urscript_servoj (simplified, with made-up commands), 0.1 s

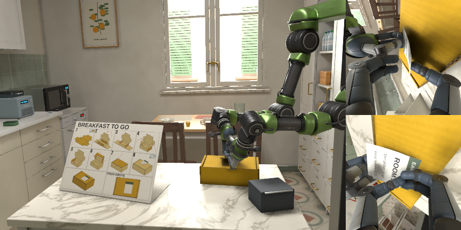R joints 10 12 87 72 -85 101, 587 -125 948, 16 52 -84, -25 -80 -54, 0, tips 0 -5 128, 12 4 129, -12 3 129. L joints -14 33 62 23 -85 -96, 626 -88 978, -18 -87 -46, 32 39 -86, 20, tips 0 21 129, 12 -17 130, -12 -16 130. Torso joints 700. Base. Camera 1351 932 1381, -41 -89 -18, -90 43 -4
right: servoj([0.1667, 0.2078, 1.5165, 1.2539, -1.4885, 1.7544])
right: rq_move(255)
right: set_thumb([0.000, -0.005, 0.128])
right: set_index([0.012, 0.004, 0.129])
right: set_middle([-0.012, 0.003, 0.129])
left: servoj([-0.2465, 0.5763, 1.0886, 0.3980, -1.4908, -1.6817])
left: rq_move(214)
left: set_thumb([0.000, 0.021, 0.129])
left: set_index([0.012, -0.017, 0.130])
left: set_middle([-0.012, -0.016, 0.130])
set_torso([0.700])
set_base([0.000, 0.000, 0.0000])

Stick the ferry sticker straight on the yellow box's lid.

right: servoj([0.1422, 0.2201, 1.5051, 1.2115, -1.4792, 1.7681])
right: set_thumb([0.000, -0.004, 0.128])
right: set_index([0.012, 0.005, 0.130])
right: set_middle([-0.012, 0.004, 0.130])
left: servoj([-0.2123, 0.6110, 1.0389, 0.4044, -1.4919, -1.7197])
left: rq_move(199)
left: set_thumb([0.000, 0.025, 0.129])
left: set_index([0.012, -0.019, 0.130])
left: set_middle([-0.012, -0.018, 0.130])
set_base([0.000, 0.000, -0.0004])
